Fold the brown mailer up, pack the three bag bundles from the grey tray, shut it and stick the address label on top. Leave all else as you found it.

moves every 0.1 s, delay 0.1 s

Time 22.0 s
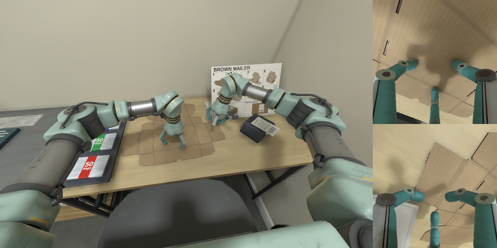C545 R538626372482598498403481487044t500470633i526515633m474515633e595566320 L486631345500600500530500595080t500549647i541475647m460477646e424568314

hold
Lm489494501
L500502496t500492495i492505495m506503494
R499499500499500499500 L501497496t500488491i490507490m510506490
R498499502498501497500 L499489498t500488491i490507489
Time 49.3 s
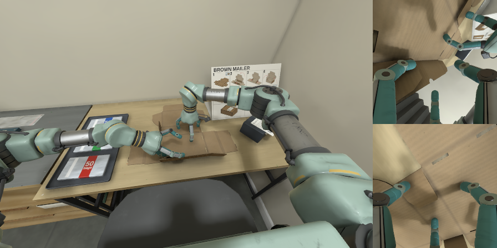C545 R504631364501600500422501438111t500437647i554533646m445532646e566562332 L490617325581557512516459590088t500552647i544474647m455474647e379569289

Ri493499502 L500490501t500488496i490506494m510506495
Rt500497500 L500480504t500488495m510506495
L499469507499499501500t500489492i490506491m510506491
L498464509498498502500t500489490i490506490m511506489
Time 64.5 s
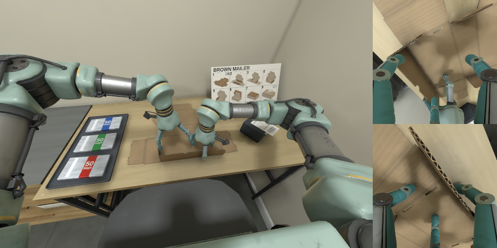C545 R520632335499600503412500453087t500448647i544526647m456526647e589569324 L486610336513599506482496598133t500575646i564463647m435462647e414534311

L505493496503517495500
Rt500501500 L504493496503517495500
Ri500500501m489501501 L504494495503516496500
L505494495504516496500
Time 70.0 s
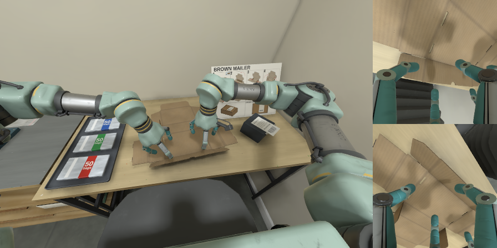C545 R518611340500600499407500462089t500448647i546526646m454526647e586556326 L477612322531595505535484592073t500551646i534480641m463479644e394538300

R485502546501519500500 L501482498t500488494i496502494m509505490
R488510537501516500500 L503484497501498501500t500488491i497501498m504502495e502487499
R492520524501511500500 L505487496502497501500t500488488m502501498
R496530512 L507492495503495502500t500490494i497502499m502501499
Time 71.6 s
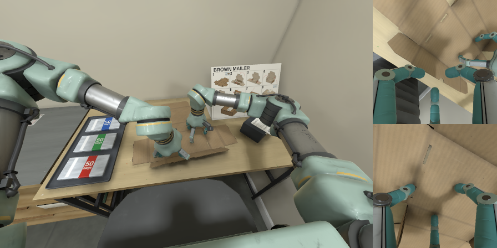C545 R512631358499600500401499486089t500447646i546526646m454526646e576569329 L489609317510595529506470595044t500530633i525485633m474485633e421527311

Ri498501502 L514508496506491504500
Rm500501502 L515510498507491504500
L516514501508490503500
Rt500502501 L517517503509490503500
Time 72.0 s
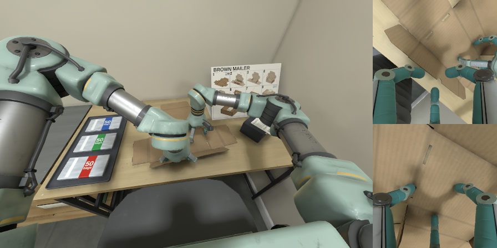C545 R512631358499600500401499486089t500447646i546526646m455526646e576569329 L494612316502593537497463593044t500530633i525485633m474485633e435528314

Ri497502502 L517519505510491503500e547508505
Rm500502501 L514516505508493503500
Ri497502502 L508510504
hold
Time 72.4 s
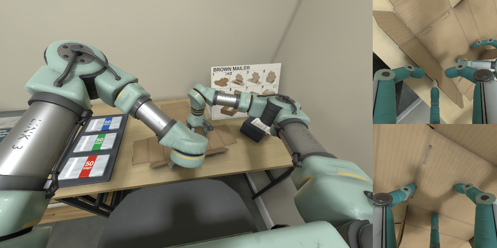C545 R512631358499600500401499486089t500448647i546526647m455526647e576569329 L500618318494588546489453588044t500530633i526485633m474485633e449530315

hold
hold
hold
Rt500501500
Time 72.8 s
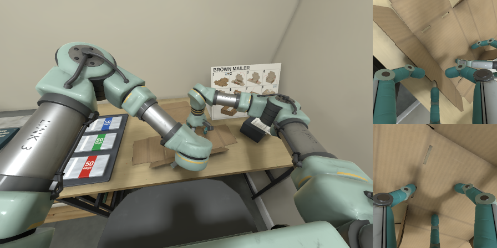C545 R512631358499600500401499486089t500448647i546526647m455526647e576569329 L500619318494588547488453587044t500530633i526485633m474485633e449531315

Ri496502501
L498499500
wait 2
Rm500501500
L499499500
hold
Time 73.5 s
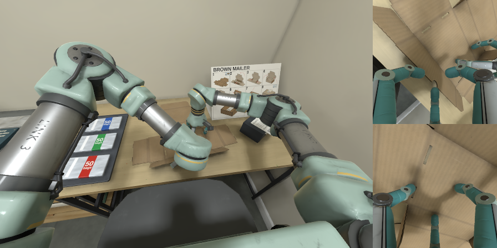C545 R512631358499600500401499486089t500448647i546526647m455526647e576569329 L500618318494588547488453587044t500530633i526485633m474485633e449531315

R500512498 L500499500500499500500
R500508498 L504500498500498500500
R500502498 L509500497500496500500
R501495501 L515502495500494500500
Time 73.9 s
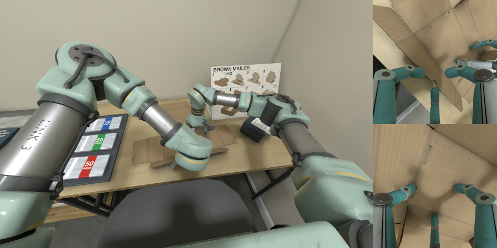C545 R512631358499600499401499486089t500448647i546526647m454526646e576569328 L501619317492588547486453587044t500530633i526485633m474485633e451531315

R501489505501498499500i496502501 L517503495500493500500
R502489514501495499500t500499500 L515505494500494500500
R502492519501492500500i501499499m500499500 L510506496
R502502517501492500500i503498499 L504509498500498499500
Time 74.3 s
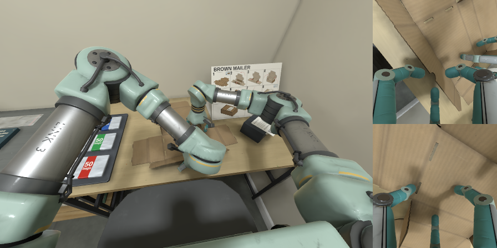C546 R513629361500600500402500481088t500448647i542528648m454527647e575566328 L506620315489588546480453586044t500530633i526485633m474485633e458533314

R501509511 L501511500
R500515504 L499513501
R500516500 L499512501
R500513499 L499508500
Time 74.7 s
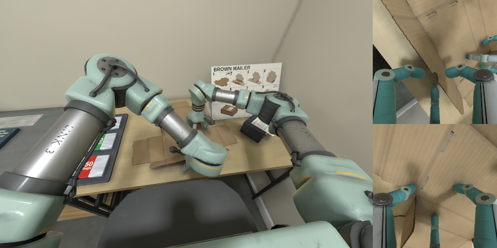C545 R513631365499600500403499476089t500447647i546526646m455526646e574567329 L506625316489588546479453586044t500530633i526485633m474485633e459537315

R500513499500500499500
hold
hold
hold
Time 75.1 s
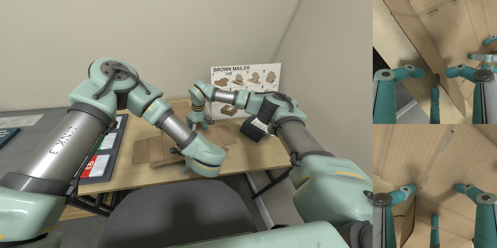C545 R513631366499600500403499477089t500447646i546526646m455526646e573568330 L506626317489588546479453586044t500530633i526485633m474485633e459538316

Ri499501502m499501501 L498495507
Rt500501500i498501502 L496490513
L495486518
Rm499501501 L495486516
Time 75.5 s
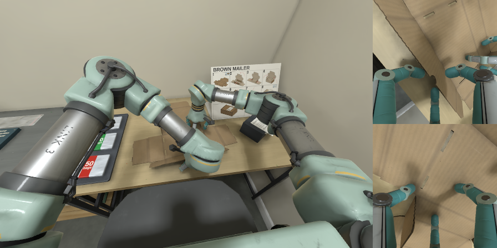C545 R513631366499600500403499477089t500447646i546526646m455526646e573568330 L506623320489588546479453586044t500530633i526485633m474485633e456536316

L496488515i501500500
Ri498502502 L496490514
Ri497502502m498501501 L495492516
L494494517
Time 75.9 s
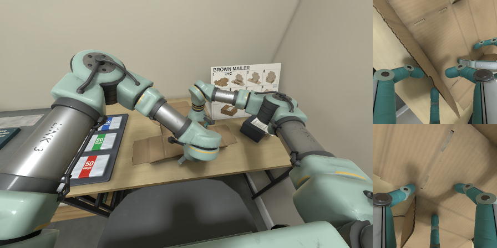C545 R513631366499600500403499477089t500447646i546526646m455526646e573568330 L504620325489588546479453586045t500530633i526484633m474485633e452534316

Rt500501501 L494497520
L494500522501500500500
L493503525504499501500
Rm498502501 L493505525508500502500i500501500
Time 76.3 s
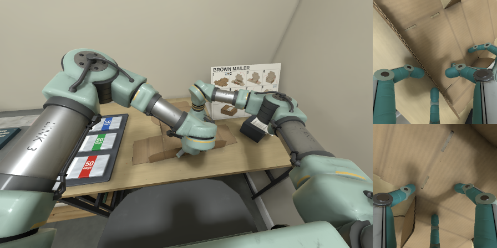C545 R513631366499600500403499476089t500448647i546526647m455526646e573568330 L502619334489587548479451585045t500530633i526484633m474485632e449534316

R501513498 L493508525510500503500
L493511524511500503500
L494513523511500503500
R500513498i497502501 L494516521512500502500e513509501
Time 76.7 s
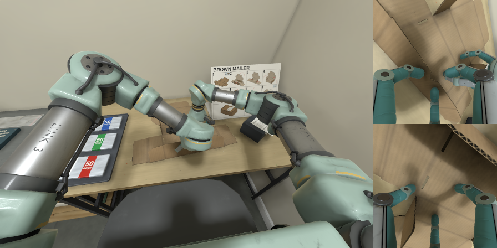C545 R513631366499600500403499476089t500448647i546526647m455526647e573567330 L500622341486581557481441579045t500530633i526484632m474484632e451536316

Rm497502501 L495518517511500502500i500502500
L496520515510500502500
Rm498502501 L496517512m498501502
Li500498504m497499505
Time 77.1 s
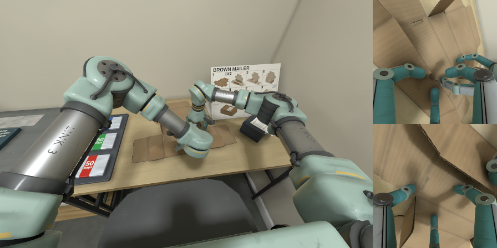C545 R513631367499600501403499476089t500448647i543527646m452525647e573568331 L500626345485574566483433572041t500530633i527489628m476488628e456538318

Rt500500499m501503501 Li500497506
Ri502501502m502503500 Lm496496508
Rm503503500 Li501496508m496495509
Ri504501502m504503500 Li501495508m495493509
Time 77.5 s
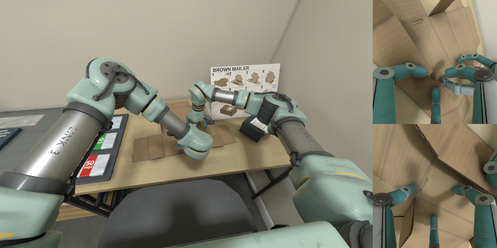C545 R513631367498600500403498477088t500448646i540526646m451526647e573568331 L500626346485574566483433572040t500530633i527491629m477490628e456538318

Ri507501502m505502500 Li501493508m493491510
Rt500500501i508501502 L496510508t500502501i505490509m489488511
Ri509501502m506502500 L496507507497500500500t500506506i515483518m477481519
Ri510502502m505501500 L495503505493500499500t500520514i522477519m470476519
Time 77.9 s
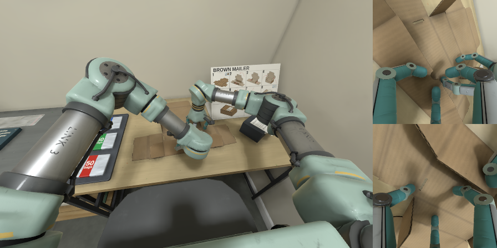C545 R513631367499600500403499477087t500447647i540526646m453528647e573568331 L500626346485574566483433572041t500532635i526490633m477489632e455538318

Ri511502502 L494497502486501498500t500520512i524476516m469475516
Ri512502502m503499500 L492496500482502496500i526475510m467476509
Ri514503501 L491495497480504495500i531474505m463475504
Ri514503501m502498500 L491492494481506493500t500505501i524482500m472483498
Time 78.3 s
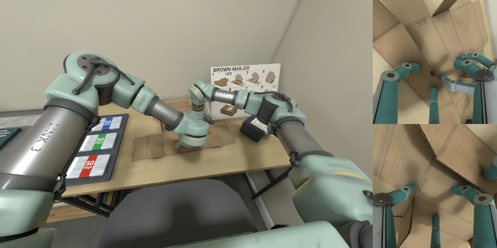C545 R513631366499600500403499477086t500447647i541525647m456529646e573568330 L498622344490586550482449584092t500552647i541470648m450467648e444535317

Rt500501500i514503501 L492488489482507491500t500501500i518487498m496500499
Ri514503501 L492484486483509489500t500500499i508494497m510510499
Ri514504501m499497501 L492483486483509488500i501501498m514512500
Rm498497501 L492484486484510488500i496506500m510508500
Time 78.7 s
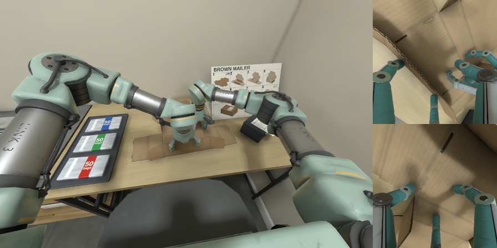C545 R513631366499600500403499477086t500447647i543525646m458528646e573567329 L496618339504595531486469594106t500553647i557457646m449469647e429535315

Ri515504501m498496501 L492485486485510488500i493513501m507506500
Ri516504501m497496501 L492487485488510487500i490512501
Rm496495501 L489491483493510485500i490513500m501501500
Rt500502500i517505500 L487495481499510484500i492510499
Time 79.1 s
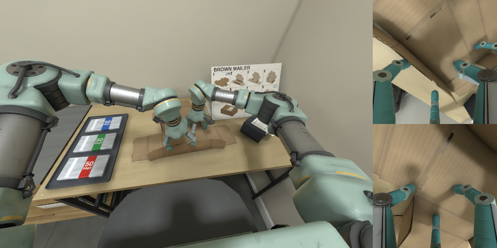C545 R513631366499600500403499477087t500447647i543525647m457527647e573567329 L493613332524596515495486599090t500553646i546471647m455474647e415539311

Rm496496500 L484498479503510483500i495509499
Ri517505500m496496500 L484499479506510482500i497506499
Ri516505500 L484500479507510481500e445527471
Rt500502500 L484501478508510481500i501500500
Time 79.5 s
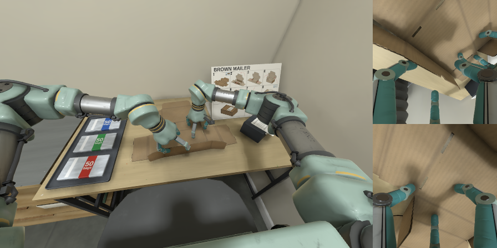C545 R513631366499600500403499477088t500447647i545526646m455525646e574567329 L489613326543589517502480598086t500553646i542478646m455474647e396547303

Rm497498500 L484501478508510481500i503497501
Ri515505500 L484501478508509482500i503496501
L484501479508509482500
Rm497499501 L484501479508510482500
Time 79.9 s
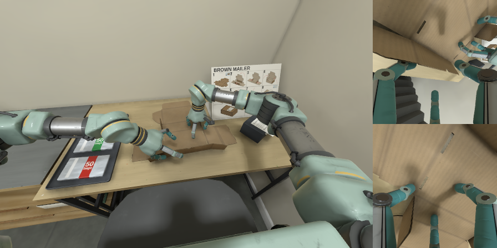C545 R513632366499600500403499477089t500447646i547526646m454525646e574568329 L484613319563575519508469595088t500553646i545475647m455474647e380558290

Rt500503500i514505501 L485502478507510481500
Ri513505501m498500501 L486501480507509482500
L491500486505506487500
hold
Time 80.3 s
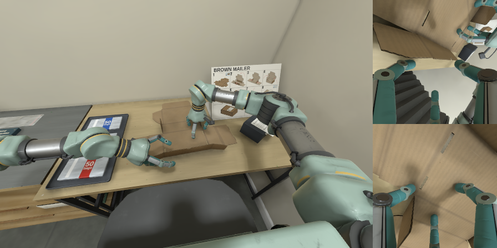C545 R513632366499600500403499477089t500448646i547526647m454525647e574568329 L479613312579558517511459591088t500553646i545474647m455474647e369565276

Ri512505501m498501501 L500499498
hold
Ri511505501
hold
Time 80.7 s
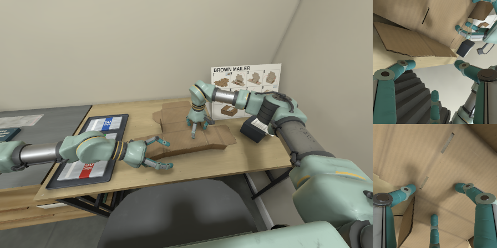C545 R513632366498600500403498477089t500449646i547526647m455525647e574568329 L479613312580557517511459590088t500553646i545474647m455474647e368565275

Rt500501500m497502500
Rt500501501i510505500 L502499500
Rt500500501 L503499499
hold
Ri509504500 L502500499
Rm498503500
Rt500499500
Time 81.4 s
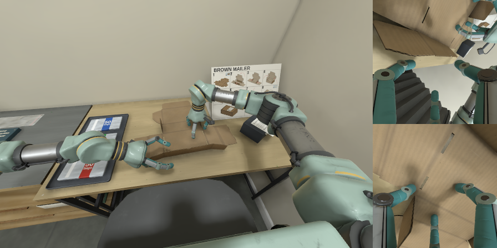C545 R513632366499600500403499477089t500449647i547527647m454525646e574568329 L479613312580557517511459590088t500553646i545474647m455474647e369566275

Ri508504500
Ri508504501 L501503499e501499502
L501509499
Rt500498500i507504501 L501516499
Rm498504501 L501519499
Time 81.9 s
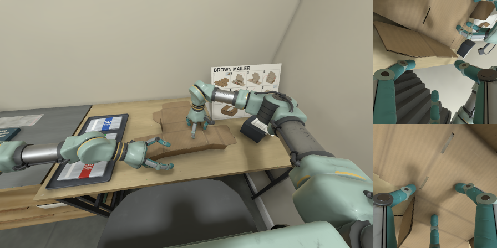C545 R513631366499600500403499477089t500449647i547527646m454525646e574567329 L479615312580557517511459590088t500553646i545474647m455474647e369566275

L496516501
Ri506504501 L486508506
L478500512
Rt500497500 L475495518
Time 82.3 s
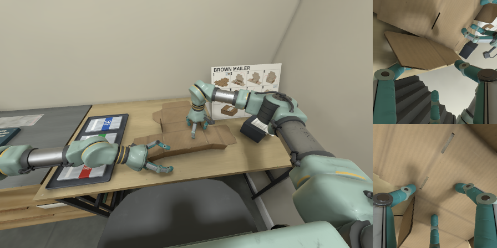C545 R513631366499600500403499477089t500449647i547527646m454525647e574568329 L476620313580557516511459590088t500553646i545474647m455474647e367567273

Ri505503501 L478493523
L484492528
Rm499505500 L491491531
Ri505503501 L499491533e510499517
